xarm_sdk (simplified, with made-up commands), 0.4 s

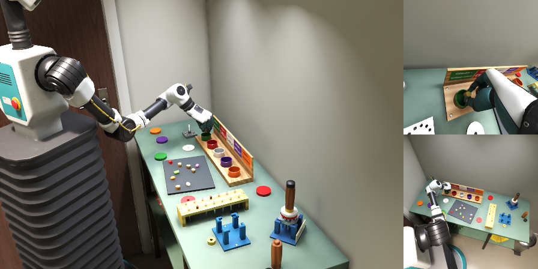R 582 -304 72, 19 5 -98, 26 -96 0, 2, tips 15 36 124, 15 61 125, 6 44 67, -10 41 60, -21 40 54. Base. Camera -712 -1261 873, 71 54 -46, 58 -81 -6
arm.set_servo_cartesian([581.6, -304.4, 72.3, 179.9, -11.3, 15.2])
arm.set_gripper_position(14)
arm.move_thumb(15.3, 35.7, 124.4)
arm.move_index(15.5, 60.5, 125.3)
arm.move_middle(6.3, 44.0, 67.1)
arm.move_ring(-9.6, 40.9, 59.8)
arm.move_little(-21.1, 40.0, 53.9)
base.move(0.0, 0.0, 0.0)

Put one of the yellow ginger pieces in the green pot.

arm.set_servo_cartesian([592.9, -297.3, 58.2, 179.9, -12.0, 15.2])
arm.set_gripper_position(0)
arm.move_thumb(15.6, 40.8, 123.4)
arm.move_index(16.6, 54.5, 123.5)
arm.move_middle(6.3, 44.0, 65.1)
arm.move_ring(-10.6, 41.9, 57.8)
arm.move_little(-21.1, 41.0, 52.9)
